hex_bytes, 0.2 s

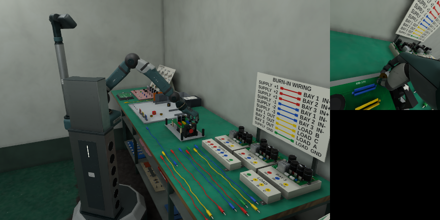R 179 651 1573, 10 97 23, 92 0 -40, 6, tips 18 32 124, 20 61 125, 7 45 63. Base. Camera 1527, -1 33 94, 100 3 0

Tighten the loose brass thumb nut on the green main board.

8067F47F9800800800FFF800800800800800800800800800800800800
